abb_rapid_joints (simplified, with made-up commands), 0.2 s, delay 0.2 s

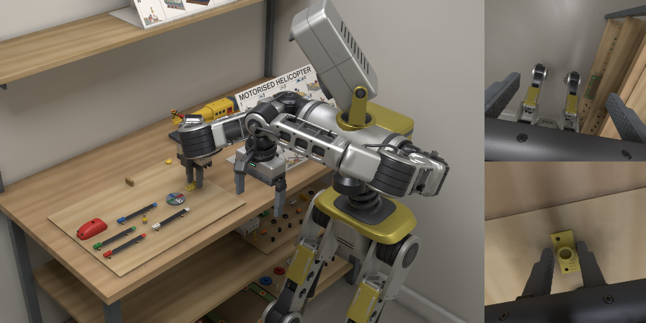R joints 92 6 114 125 103 70 45, 173 -483 25, 0 0 -100, -3 100 0, 30. L joints 119 13 -90 85 118 -99 74, 403 2 322, 0 0 -100, 0 -100 0, 110. Torso joints 383. Base. Camera 1305 817 1200, -61 -59 -54, -70 71 2
T_ROB_R: MoveAbsJ [91.5,6.5,113.5,125.1,103.1,69.8,44.6], v10, fine, tool0;
T_ROB_R: g_MoveTo 30.3;
T_ROB_L: MoveAbsJ [118.7,13.0,-89.9,85.0,117.5,-98.6,74.2], v10, fine, tool0;
T_ROB_L: g_MoveTo 110.0;
Set_torso [383.5];
Set_base [0.0,0.0,0.0];

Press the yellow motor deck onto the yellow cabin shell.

T_ROB_R: MoveAbsJ [91.6,6.5,113.4,125.1,103.0,69.8,44.6], v10, fine, tool0;
T_ROB_R: g_MoveTo 0.3;
